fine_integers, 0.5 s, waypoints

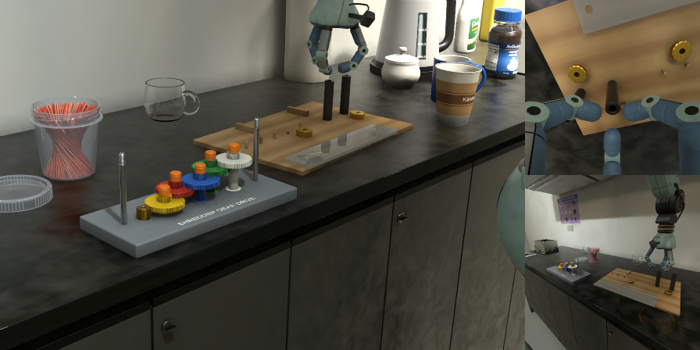R 533 -78 105, 0 1 -100, 58 81 1, 25, tips 0 -21 133, 18 10 133, -18 10 132. Base. Camera -505 1048 447, 69 -64 -34, -67 -74 3
53311,-7777,10496,9617,29888,105,2501,0,-2078,13274,1792,999,13273,-1765,985,13220,0,0,0

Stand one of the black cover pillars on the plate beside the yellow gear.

53526,-7830,7411,9619,29845,71,2537,0,-2071,13273,1794,1035,13285,-1778,984,13213,0,10,3
